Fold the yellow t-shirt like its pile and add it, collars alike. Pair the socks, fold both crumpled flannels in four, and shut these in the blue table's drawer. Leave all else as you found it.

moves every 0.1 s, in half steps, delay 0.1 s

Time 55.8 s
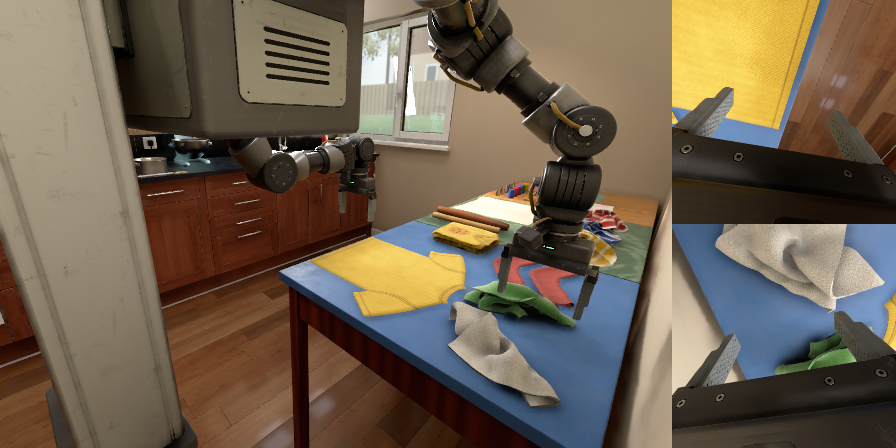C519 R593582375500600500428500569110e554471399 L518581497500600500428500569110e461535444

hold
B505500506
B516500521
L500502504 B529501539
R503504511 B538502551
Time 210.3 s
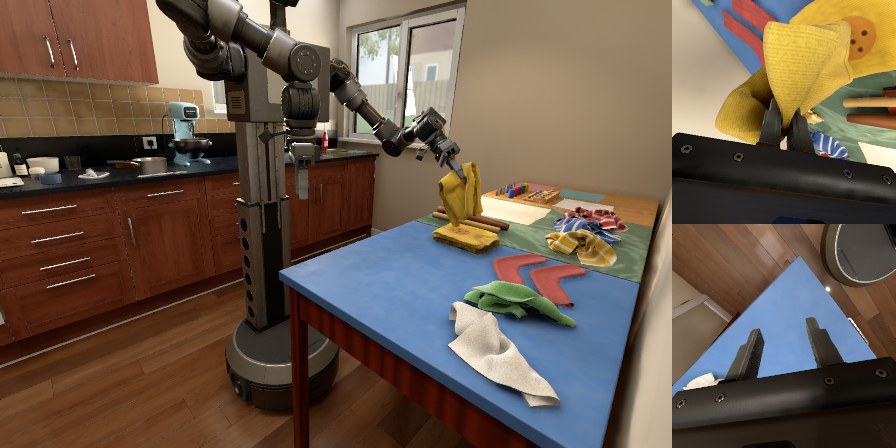C519 R479551444500600500476500597050e429450429 L610551516549571450514550585008e567530609

L524500484480474518500
L524504484481474519500
L525502482482474517500
L525502482482474517500e496502479
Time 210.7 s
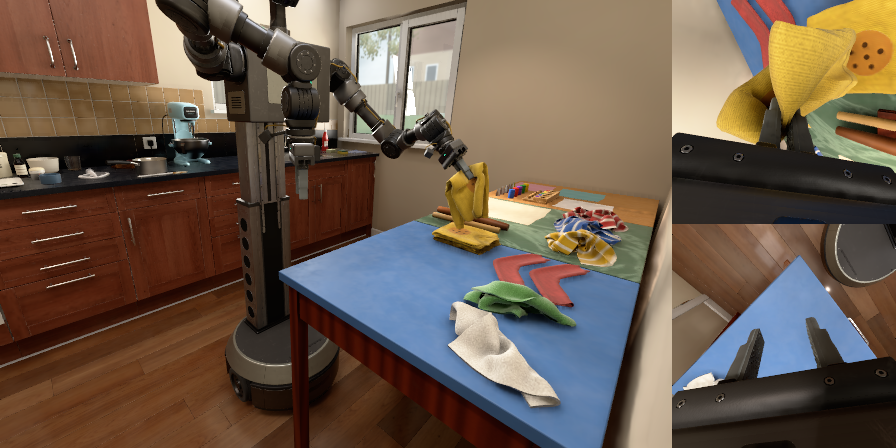C519 R479551444500600500476500597050e429450429 L615552512549571449493561579008e565531604

L525502482482474517500e498500480
L526504481482474517500
L527504479482474517500
L527504479481474516500
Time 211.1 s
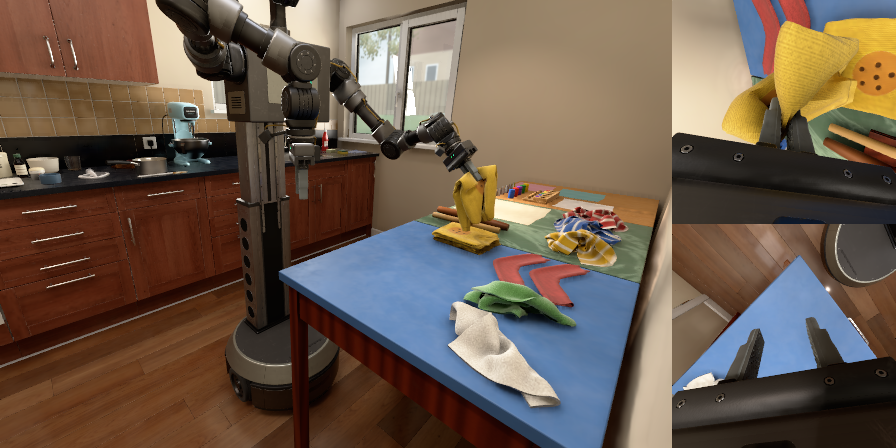C519 R479551444500600500476500597050e429450429 L621553508550571450472568568008e564531600

L524504480482478517500
L524504484485480514500
L520502486488482512500
L512502491490486508500
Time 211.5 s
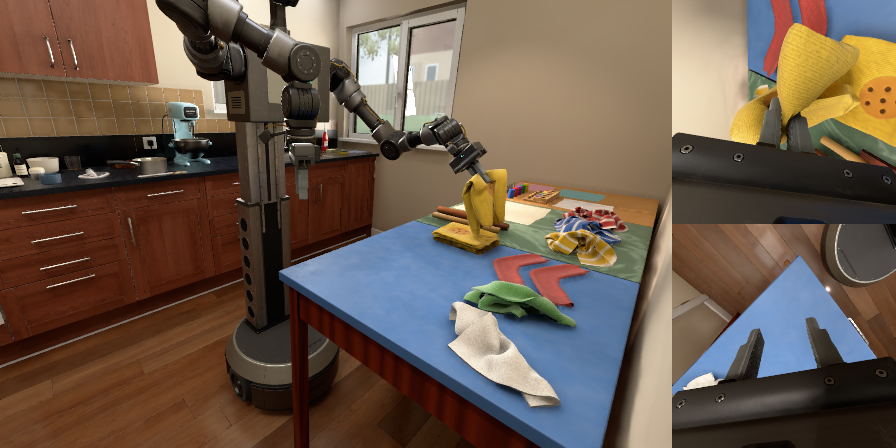C519 R479551444500600500476500597050e429450429 L625554505549571450456570556008e563531595

L509500494494492506500
L502500497496496502500
hold
L499500502
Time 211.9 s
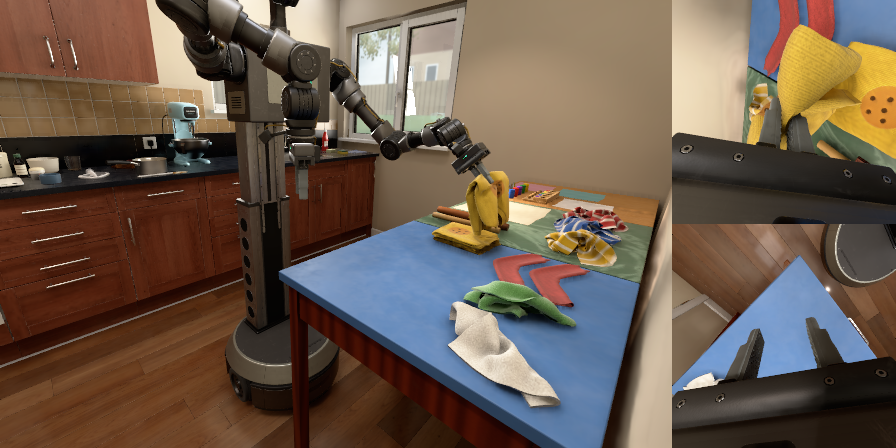C519 R479551444500600500476500597050e429450429 L626554504549571449452571552008e563532594

hold
hold
hold
hold
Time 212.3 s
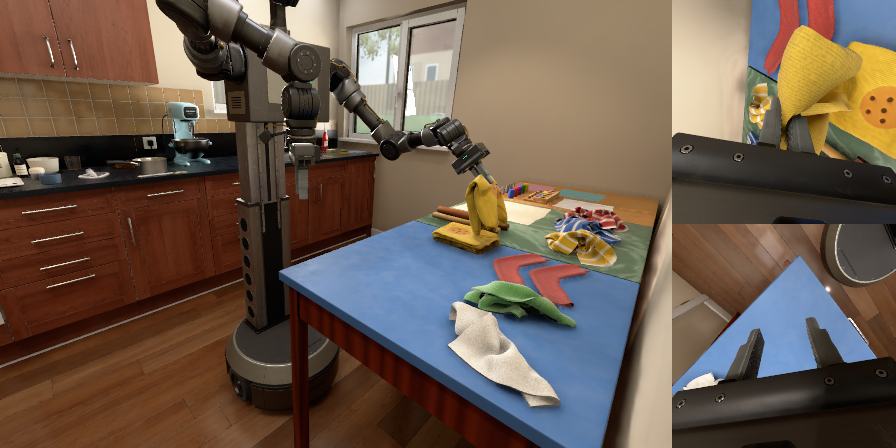C519 R479551444500600500476500597050e429450429 L626554504549571449452571552008e563532594

hold
hold
hold
hold
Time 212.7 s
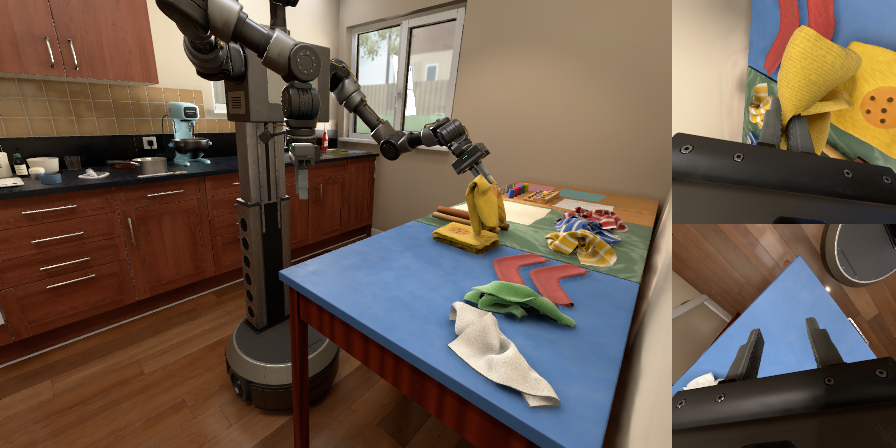C519 R479551444500600500476500597050e429450429 L626554504549571449452571552008e563532594

hold
hold
hold
hold
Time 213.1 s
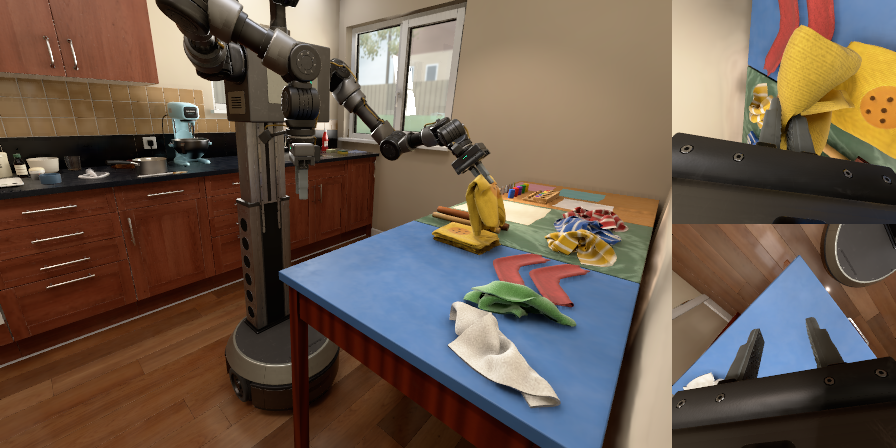C519 R479551444500600500476500597050e429450429 L626554504549571449452571552008e563532594

hold
hold
hold
hold
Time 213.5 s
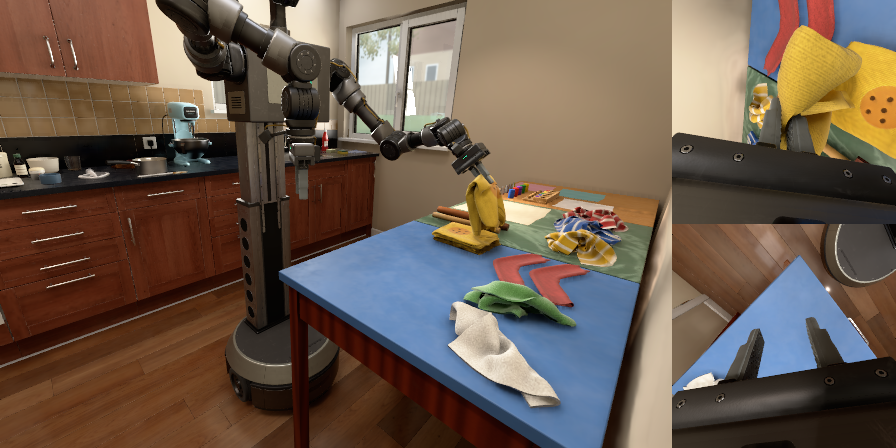C519 R479551444500600500476500597050e429450429 L626554504549571449452571552008e563532594

hold
hold
hold
hold
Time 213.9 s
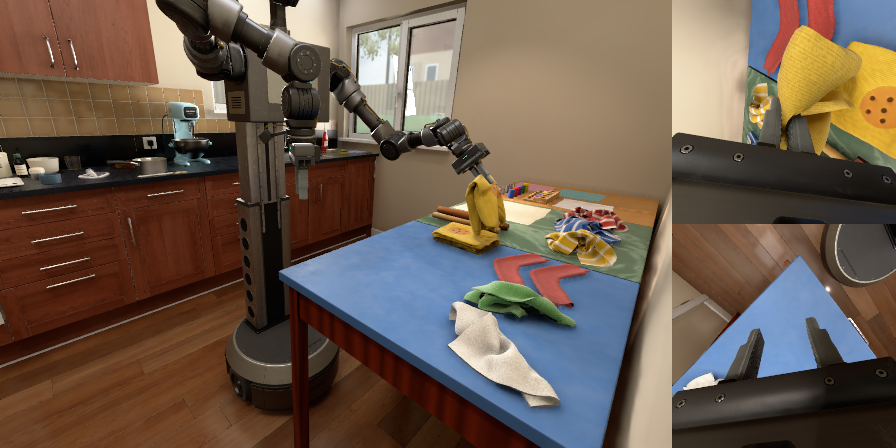C519 R479551444500600500476500597050e429450429 L626554504549571449452571552008e563532594

hold
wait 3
L508500491
L517500480
L526502469
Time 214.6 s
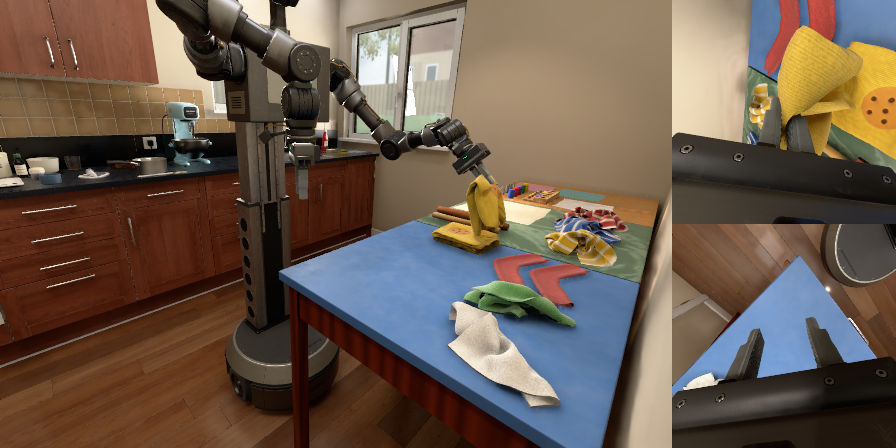C519 R479551444500600500476500597050e429450429 L628554502549571449452571552008e564530592

L532504463
L534508462
L532510463
L526512469
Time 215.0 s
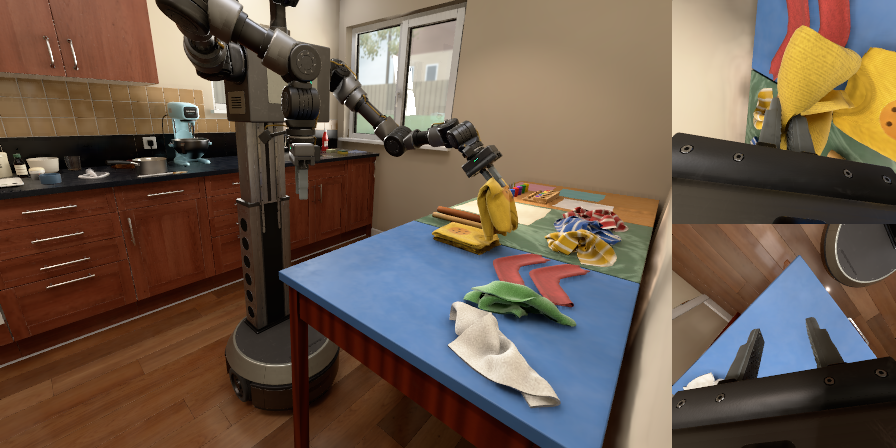C519 R479551444500600500476500597050e429450429 L634556495549571450452571552008e566525585

L523516474e513476475
L521526480
L519536484
L513542487
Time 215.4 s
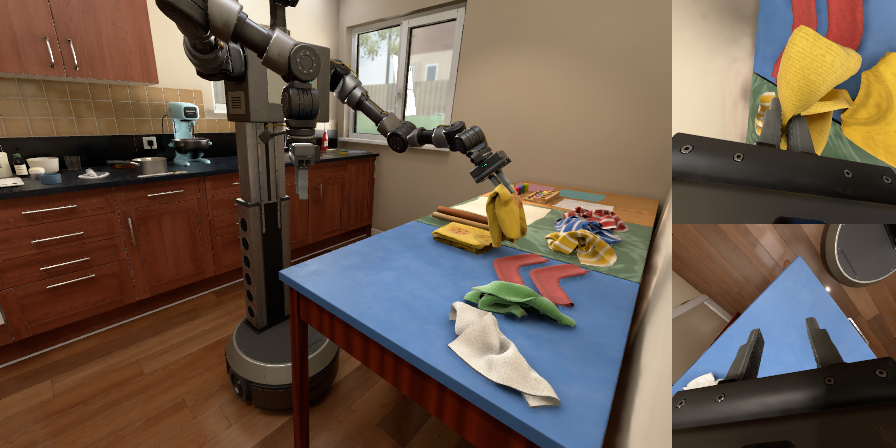C519 R479551444500600500476500597050e429450429 L639560490549571449452571552008e568521581

L507544492
L494536506497500498500
L480530518496500495500
L470526531496500495500
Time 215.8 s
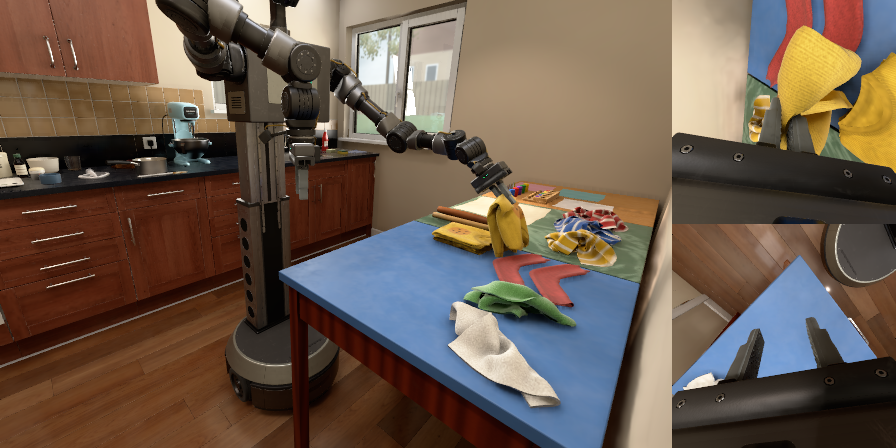C519 R479551444500600500476500597050e429450429 L638568491550570449453572551008e566524581

L465522535496500495500
L467520536493500496500
L468520534492500493500e481534559
L469518532492500493500e482530557
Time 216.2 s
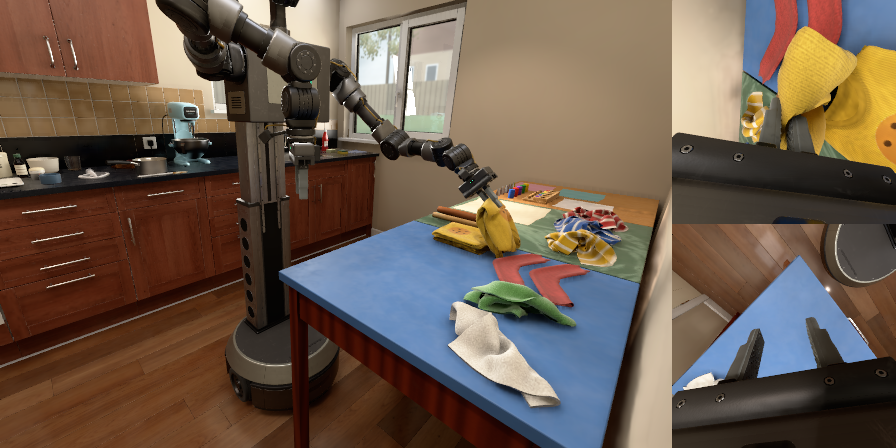C519 R479551444500600500476500597050e429450429 L631572497552566446455575548008e562532592

L469518532492500493500
L468520530492500493500
L470520531492500493500
L471520529491500492500
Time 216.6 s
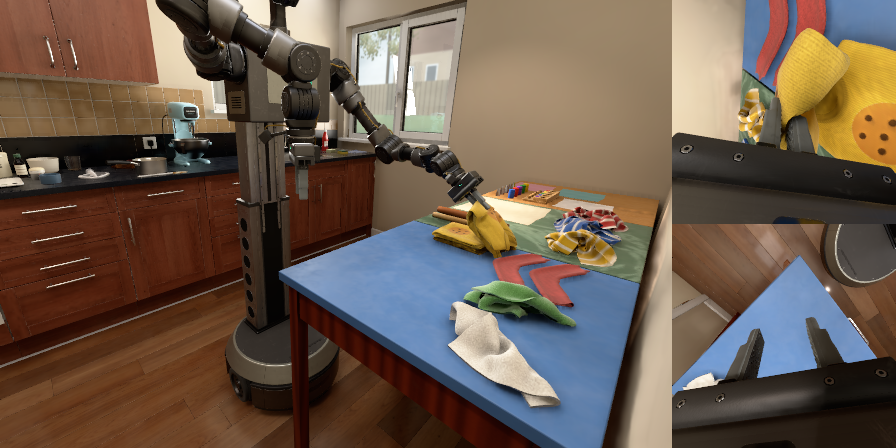C519 R479551444500600500476500597050e429450429 L625576504555561443459579545008e557537602

L472522530491500492500
L472526530492500490500
L473528528492500490500
L473528526491500492500e475516537
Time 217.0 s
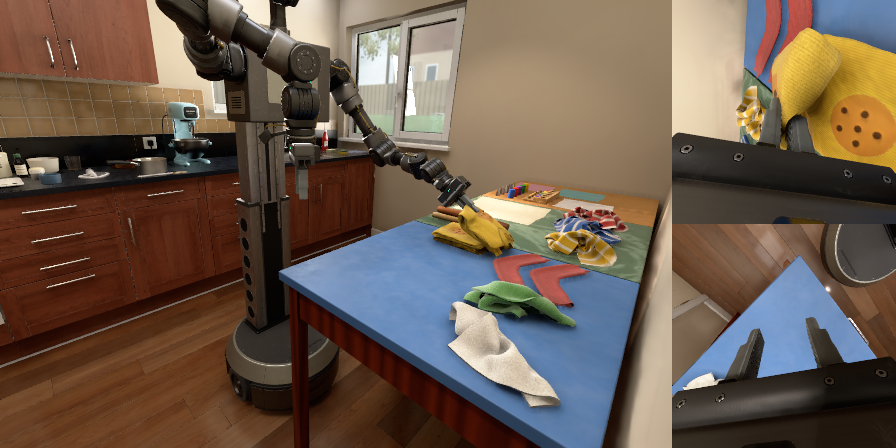C519 R479551444500600500476500597050e429450429 L620581509559554440464584540008e552542611

L476528525491500492500e478514533
L476530525491500492500
L476532525492500490500
L476532525492500490500
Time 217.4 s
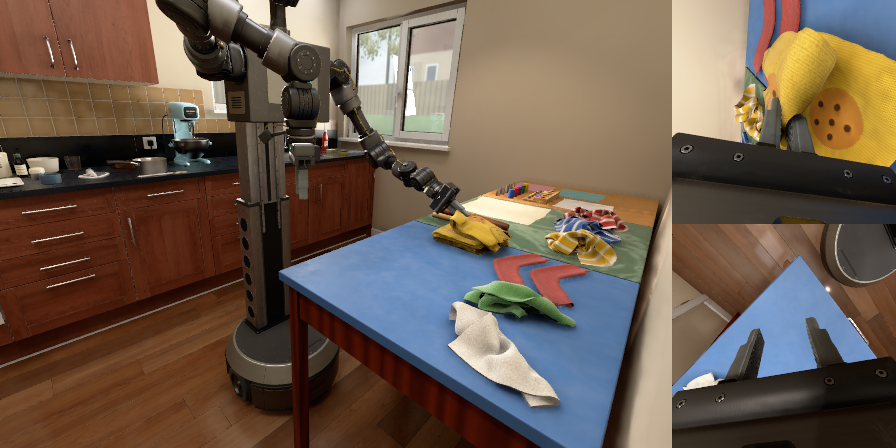C519 R479551444500600500476500597050e429450429 L615587514561547437468588535008e547545617

L476532525491500492500
L480530521492498493500
L482528517494498494500
L487520513496500495500
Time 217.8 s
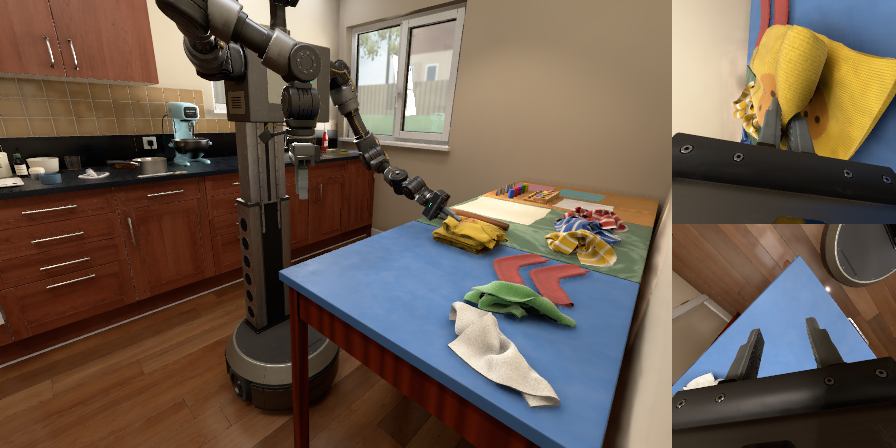C519 R479551444500600500476500597050e429450429 L611593518564541435473591531008e541548620

L491516511
L497508505498500499500
L499504502498500499500
hold
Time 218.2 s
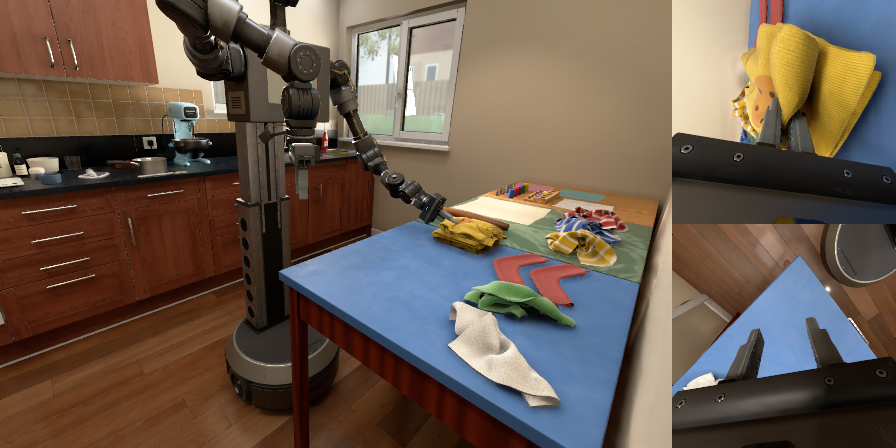C519 R479551444500600500476500597050e429450429 L610595520564539434474592530008e540548620

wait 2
L496502502
L495502504498500499500
L491502506497500498500
L490502508495500497500
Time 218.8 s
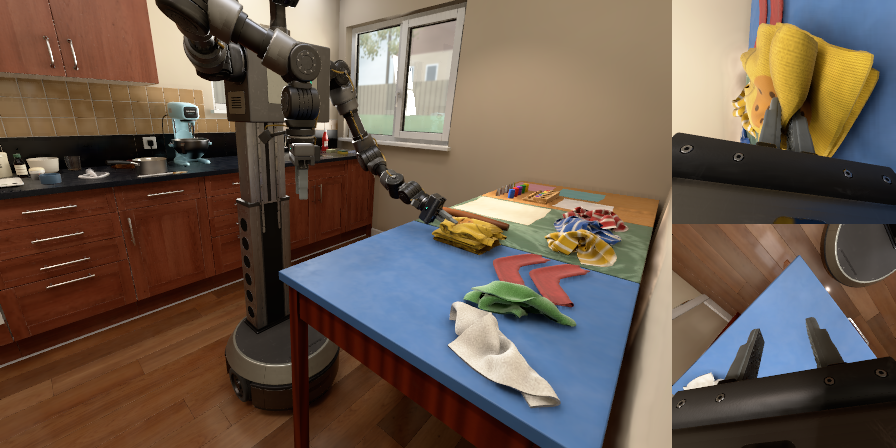C519 R479551444500600500476500597050e429450429 L610595520564539434475592529008e539549621

L489502510495500497500
L489504510496500495500
L490504508498500496500
L491506506497500498500
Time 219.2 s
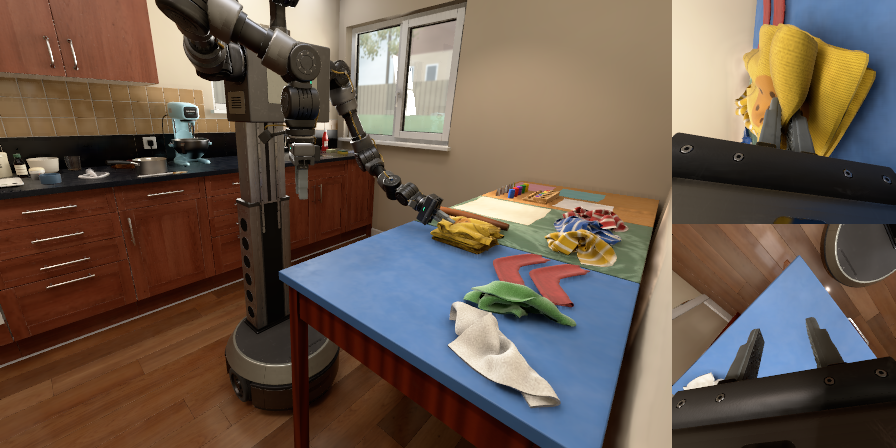C519 R479551444500600500476500597050e429450429 L608595522565534433477594526008e537549622

L494504506498500499500
L495504504
L496504502500500500500
hold
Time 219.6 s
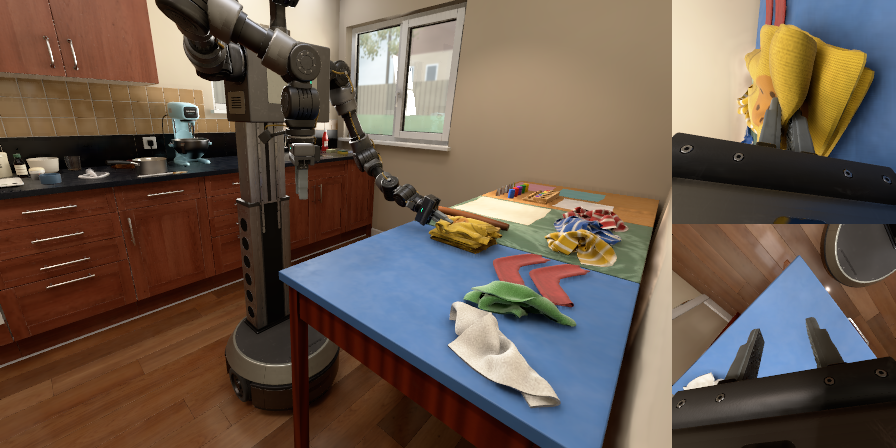C519 R479551444500600500476500597050e429450429 L607596523566533432478594525008e536550623

hold
L499502502
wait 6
L499494502500500500514
L499488502e506496509
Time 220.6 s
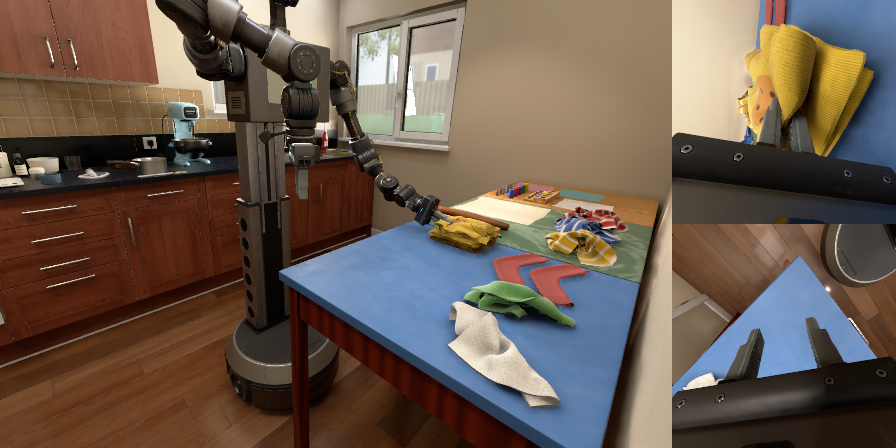C519 R479551444500600500476500597050e429450429 L607596523566533432478594524008e536550623

L500484500e509494508
L500488500
hold
hold
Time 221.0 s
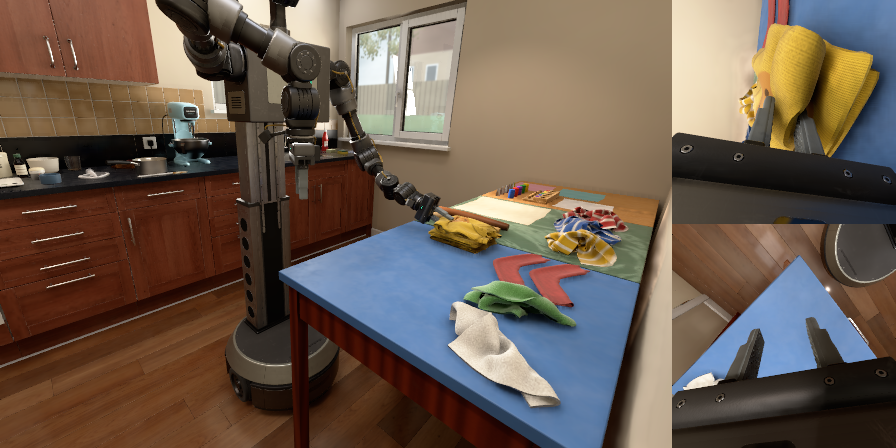C519 R479551444500600500476500597050e429450429 L607593523566533432478594524022e537549624

L494498506
L487498513
L477494523
L470490531
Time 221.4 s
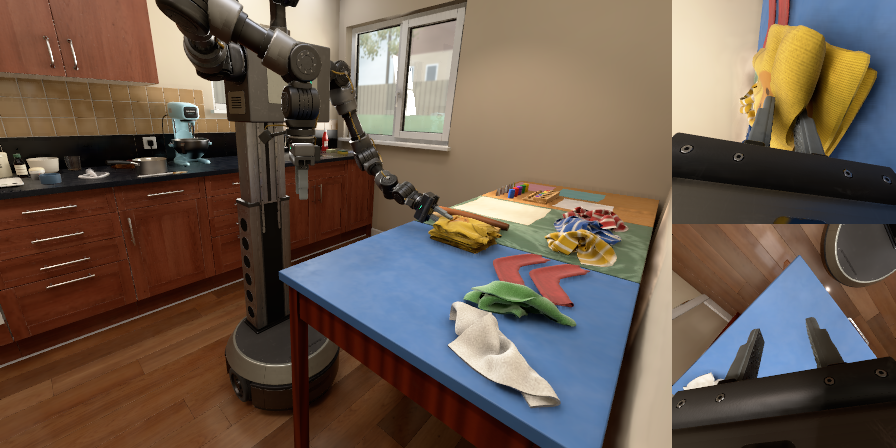C519 R479551444500600500476500597050e429450429 L605593525566533432478594524022e536549627

L463488538
L461486542501500498500
L467484536505502499500
L477484523511504497500
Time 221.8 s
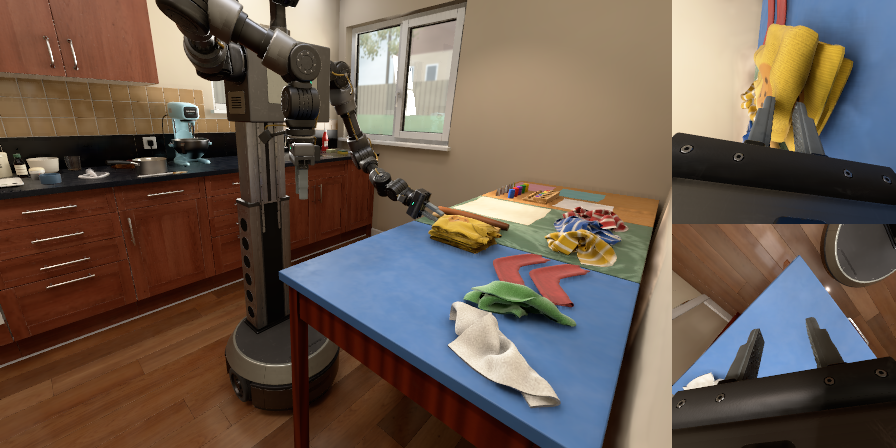C519 R479551444500600500476500597050e429450429 L598591532566533432478594525022e532548637

L487480513519508495500
L490480508526512495500e534476525
L494476506531514495500
L495474504532514494500
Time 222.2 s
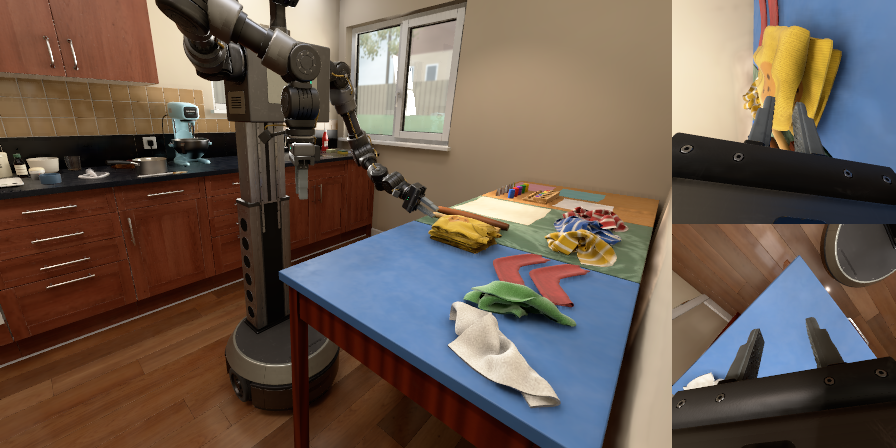C519 R479551444500600500476500597050e429450429 L595587535563541434483590539022e537544642

L497472505532514494500
L498470503532514494500
L498472503531514495500
L497474501531514495500
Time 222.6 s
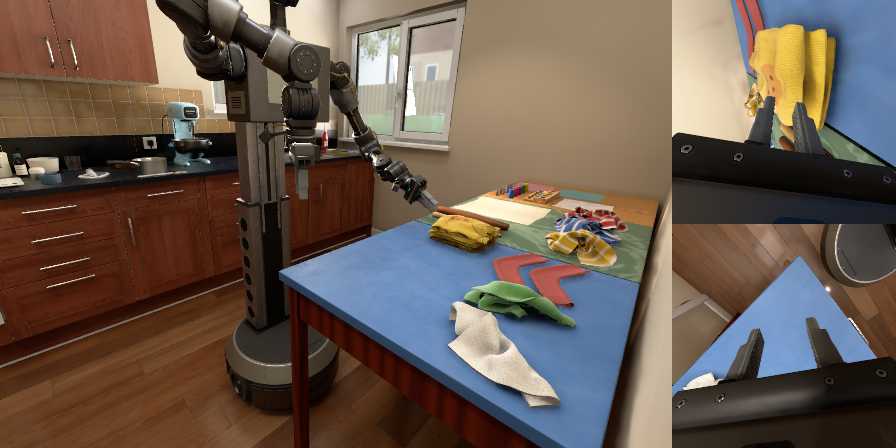C519 R479551444500600500476500597050e429450429 L595581536559552438491580559022e544539644

L501476498530516497500
L503478495530518497500
L511478490529520499500
L515478486529522499500
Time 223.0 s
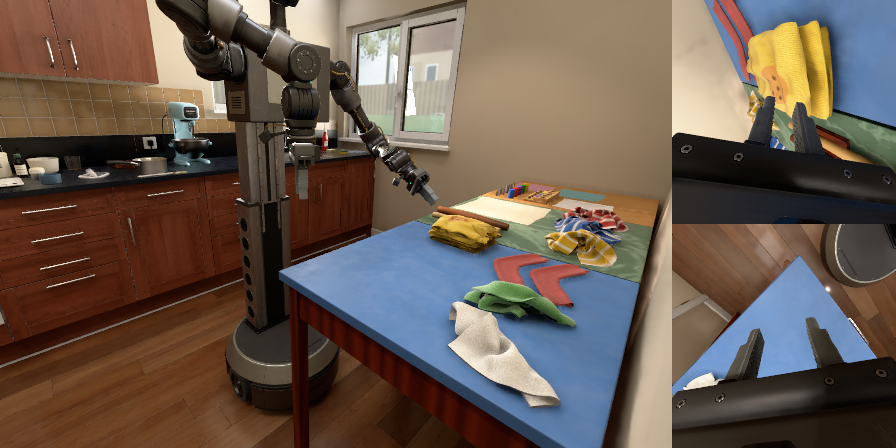C519 R479551444500600500476500597050e429450429 L595577535554563443501567575022e553534642

L522478478528522500500
L527480474529520501500
L531482472529520501500
L533482469529520499500
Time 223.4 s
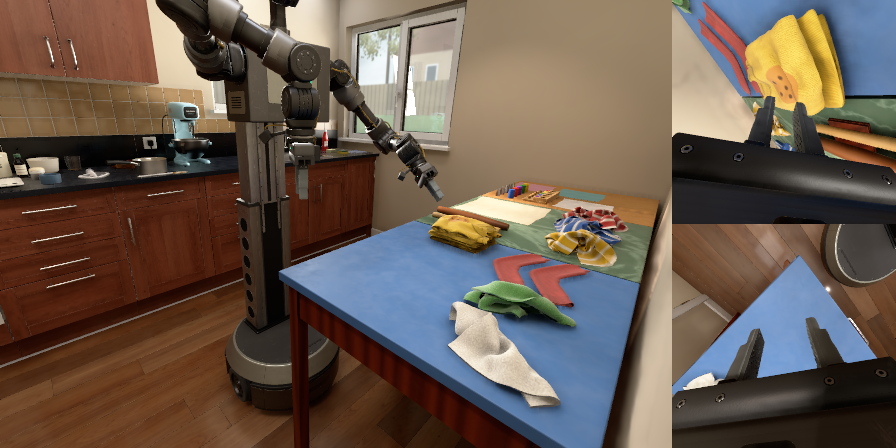C519 R479551444500600500476500597050e429450429 L599573531547573449513551585022e564529631

L532484470526518499500e545474422
L528486473523516500500
L523488481518512501500
L514492485513510501500
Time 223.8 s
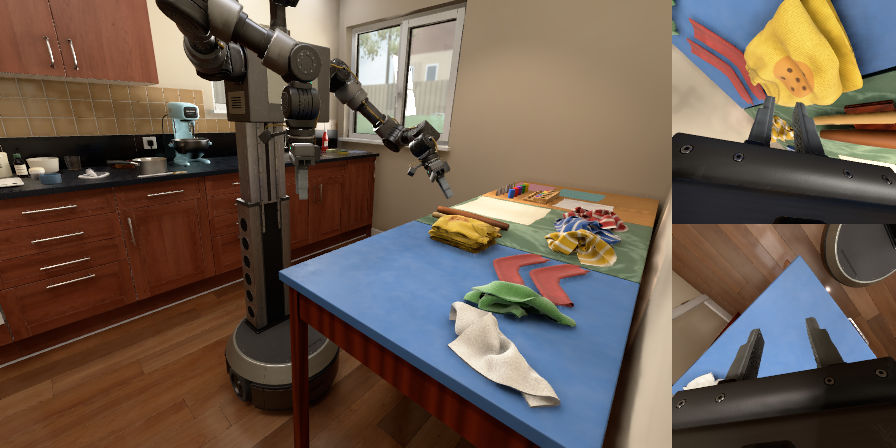C519 R479551444500600500476500597050e429450429 L606570525542580457523536590022e571524618

L507496492
L502498497
L500500500
hold
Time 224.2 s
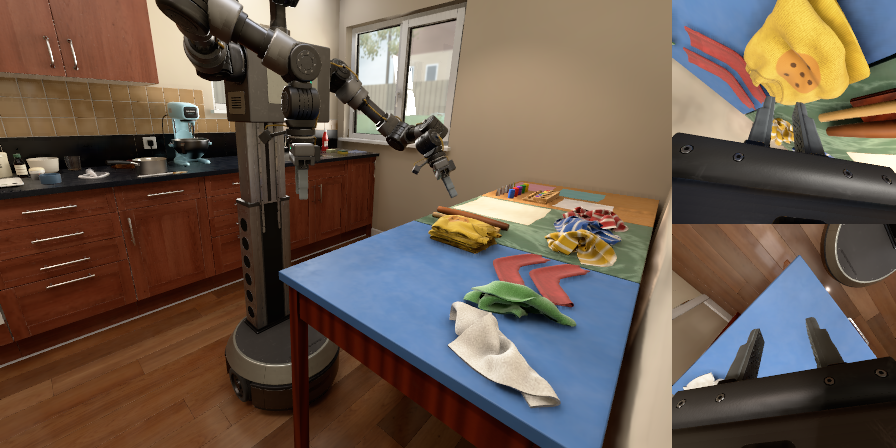C519 R479551444500600500476500597050e429450429 L607569524540582459526533591022e572523615

hold
L507502492503506499490
L515502483507512500500
L525506473513518498500
L531512468517524499500
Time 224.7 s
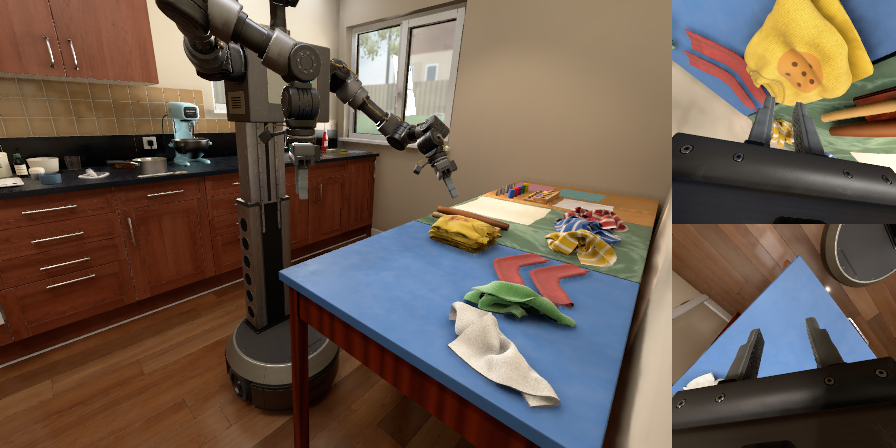C519 R479551444500600500476500597050e429450429 L609569522538583459531530590014e573522611

L534520467518528497500
L531522468518528497500
L527526474518526497500
L523528477518528497500
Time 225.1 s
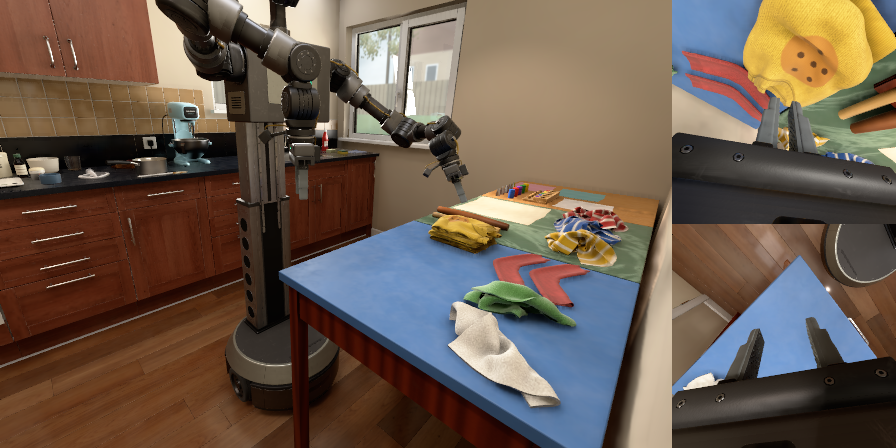C519 R479551444500600500476500597050e429450429 L615573515533587464547518586012e576517600

L518534483518528497500
L515536483518528497500
L511538490519526495500
L507538492518526497500
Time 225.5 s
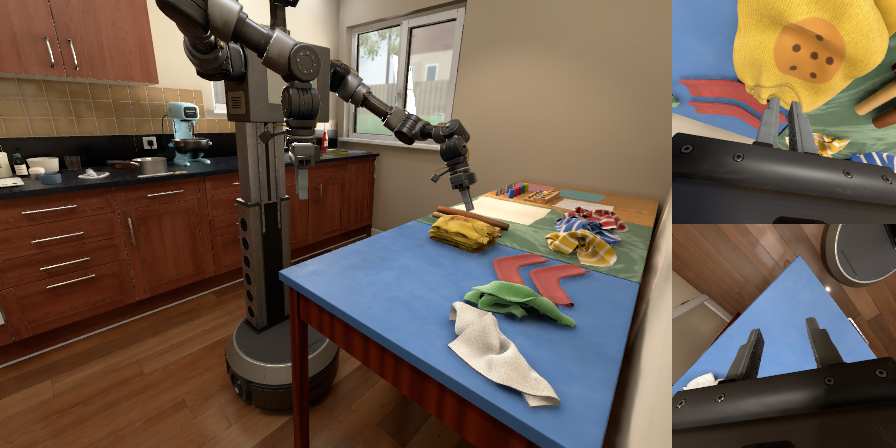C519 R479551444500600500476500597050e429450429 L619580512528591469563507577012e577514591

L504542498513518498500
L501544498507510500500
L499548502
L499544502
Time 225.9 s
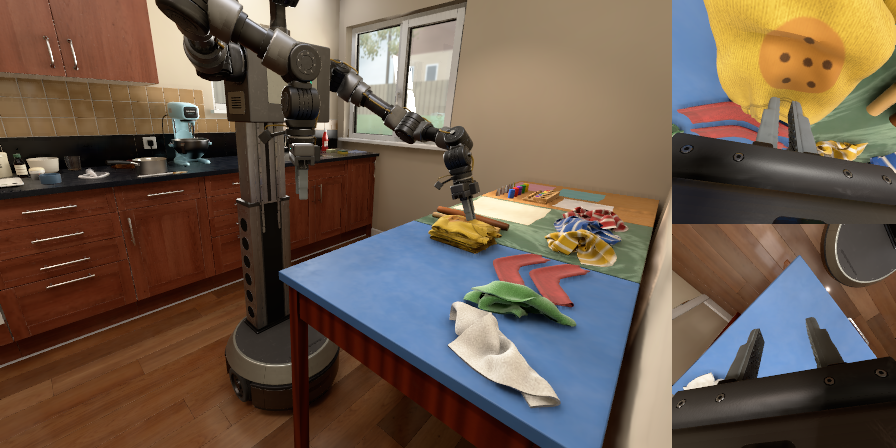C519 R479551444500600500476500597050e429450429 L620589511526593473572500570012e575514586

L499538502
L499528502
L500516500
hold
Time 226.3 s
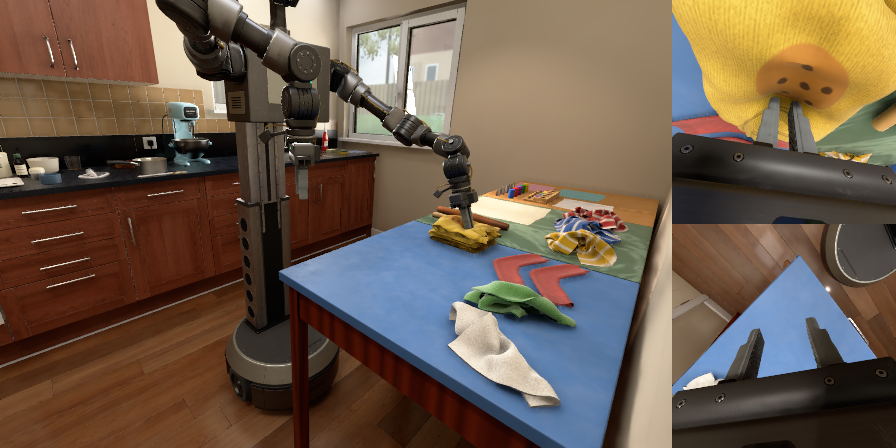C519 R479551444500600500476500597050e429450429 L620595511526593473572500570012e574516584

hold
hold
L500506500500500500500
L500500500
L500500500
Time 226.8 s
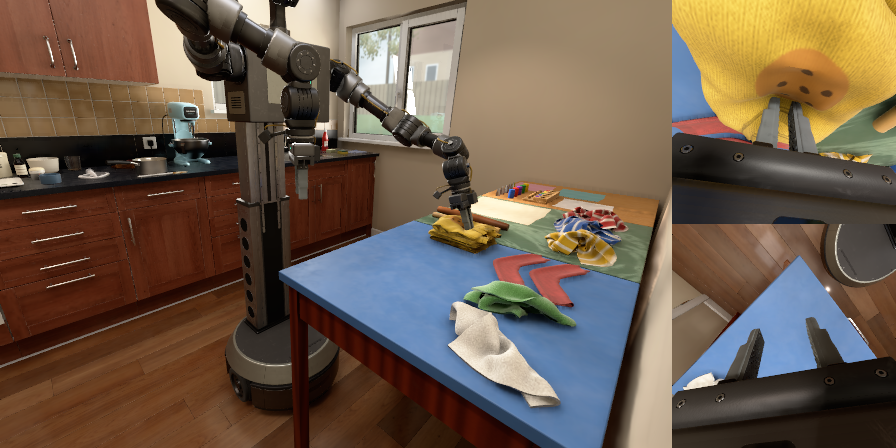C519 R479551444500600500476500597050e429450429 L620595511526593473572500570012e574516585

hold
hold
L500500500
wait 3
L500502500500500500540
L500502500500500500540
L500502500500500500540
L500502500500500500540
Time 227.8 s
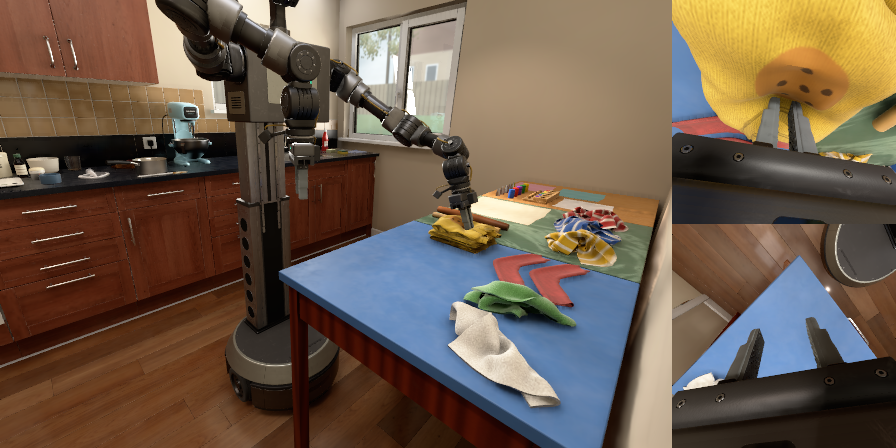C519 R479551444500600500476500597050e429450429 L620595511526593473572500570012e574516585

L500502500500500500540
L500502500500500500540
L500500500500500500540
L500500500500500500540
L500502500500500500540
L500502500500500500540
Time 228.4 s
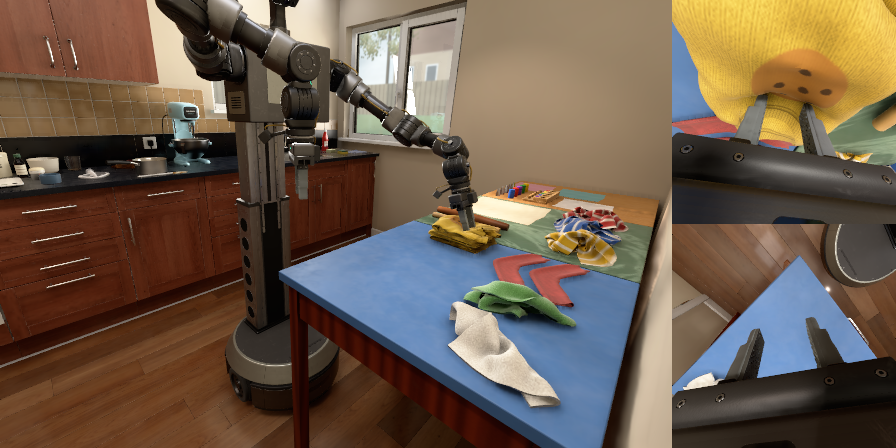C519 R479551444500600500476500597050e429450429 L620595511526593473572500569053e574516585

L500502500500500500540
L500502500500498500535
hold
hold
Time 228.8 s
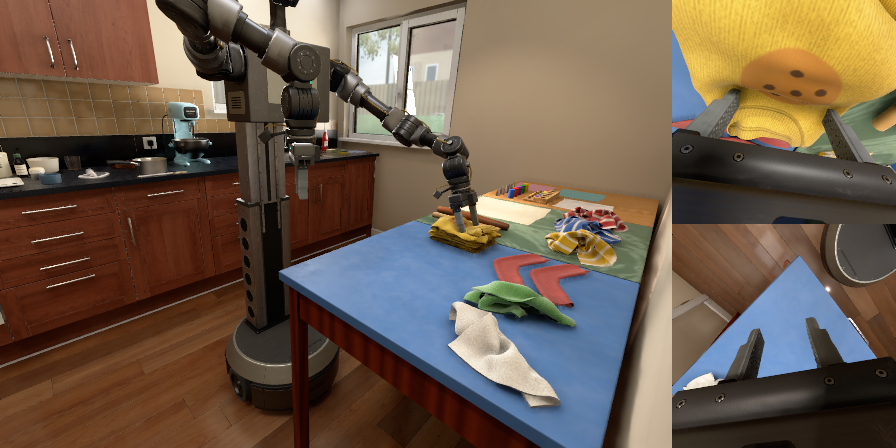C519 R479551444500600500476500597050e429450429 L620595511527593473571500570110e574516585

hold
hold
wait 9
L500488500500502500500
L499474502
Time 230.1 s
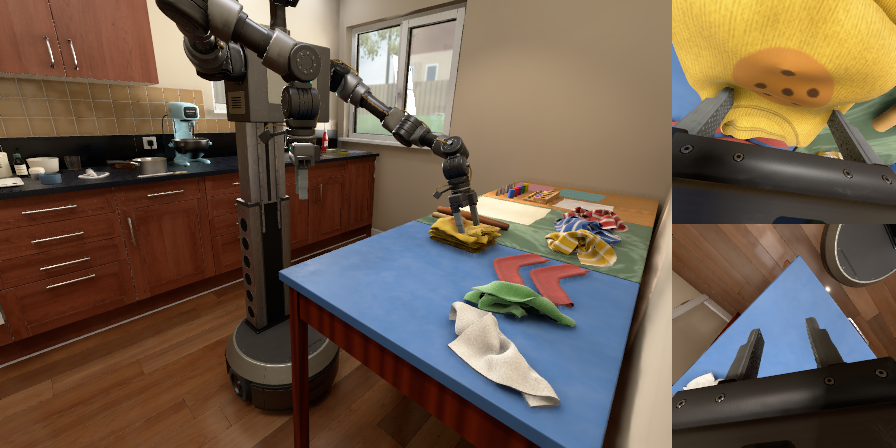C519 R479551444500600500476500597050e429450429 L620595511526593473572500570110e574516585

L499454502
L495442504
L492442509
L485452514
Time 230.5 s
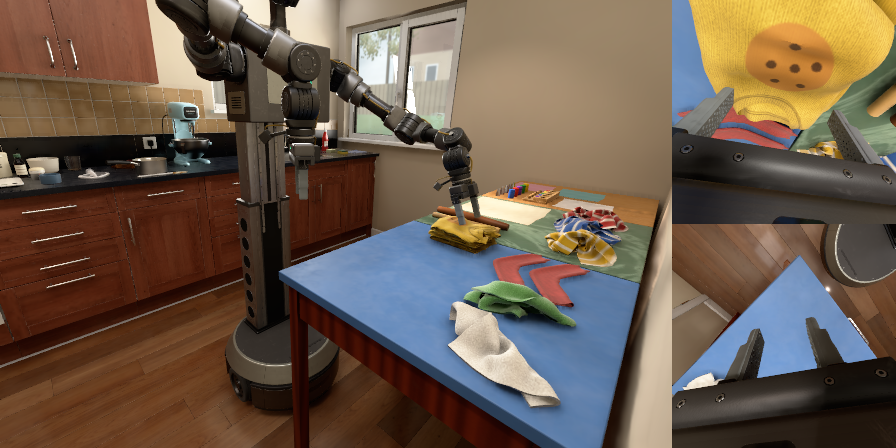C519 R479551444500600500476500597050e429450429 L619584512527593473572500569110e576514589

L475460527
L465464535
L461472542
L458482542
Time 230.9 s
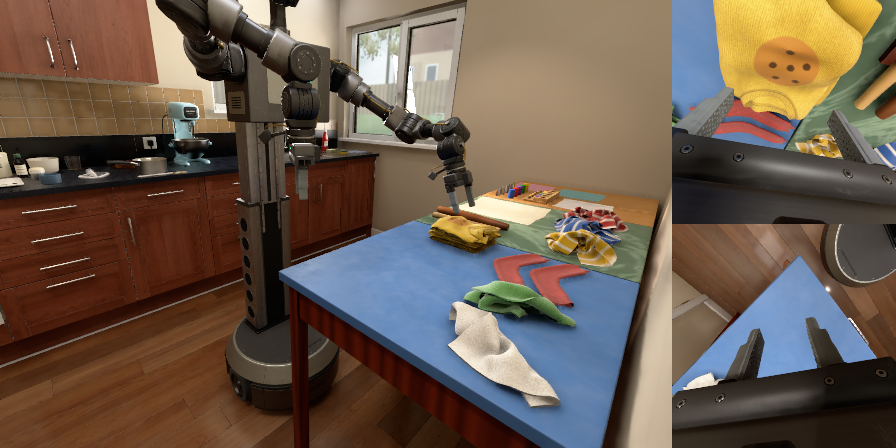C519 R479551444500600500476500597050e429450429 L613577518527592473572499569110e577514596

L464490537501500503500
L472496527
L485498514
L494500506
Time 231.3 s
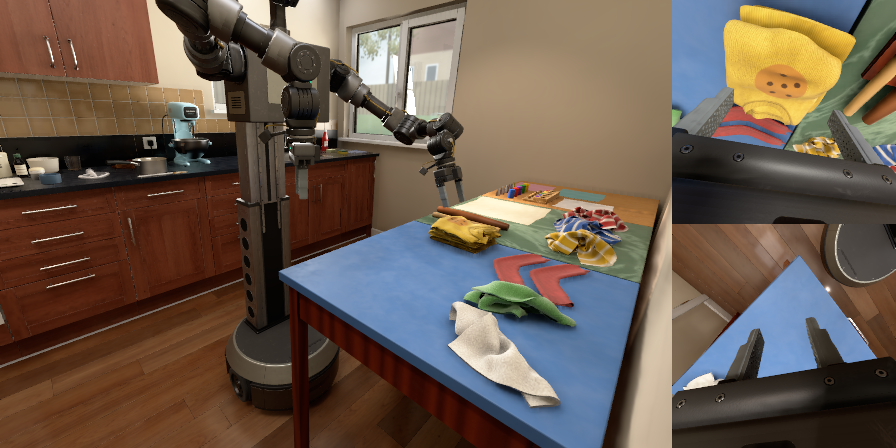C519 R479551444500600500476500597050e429450429 L607576524526593473572500569110e577516602

hold
hold
hold
L499506502502500501460
L501512503504500505460
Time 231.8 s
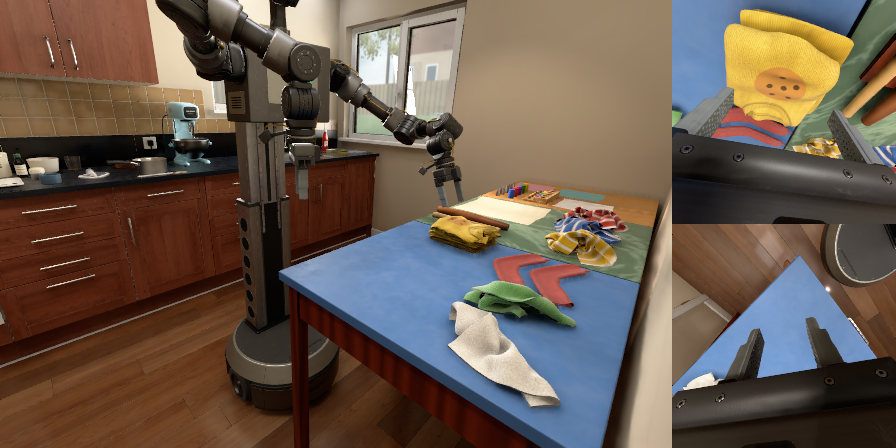C519 R479551444500600500476500597050e429450429 L607576524526593473572500569110e577516602

L502522504508500507460
L502528504511500509460
L500532504511500509460
L499530506509500508460
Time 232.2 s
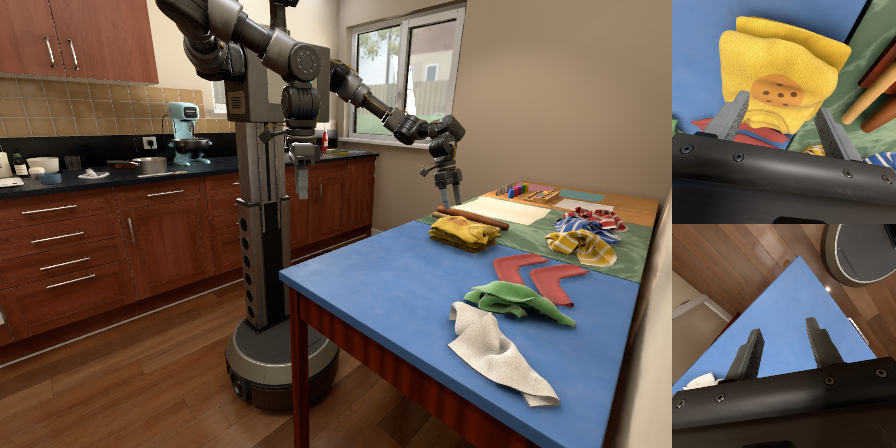C519 R479551444500600500476500597050e429450429 L608580525521595479572500569067e577515598

L498530503504500505460
L499530502
L499530502
L500530500
